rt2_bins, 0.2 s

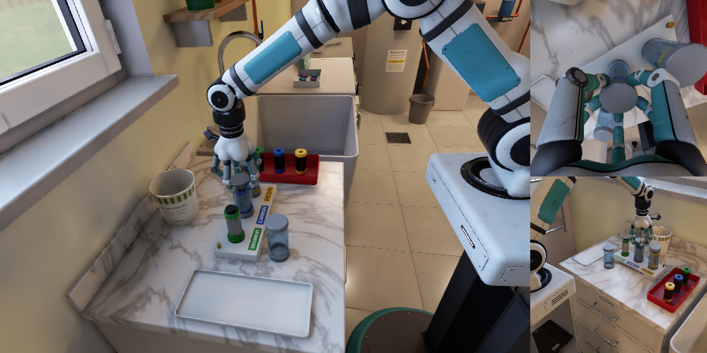R 651 -100 155, 0 0 -100, -100 -2 0, 53, tips 0 -34 147, 33 -11 146, 21 28 147, -20 28 146, -32 -11 146. Base. Camera 479 557 650, 12 -80 -59, -99 -9 -8

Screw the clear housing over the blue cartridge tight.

0 128 127 128 128 128 130 171 128 128 128 129 128 128 129 128 127 127 129 128 127 127 128 128 128 128
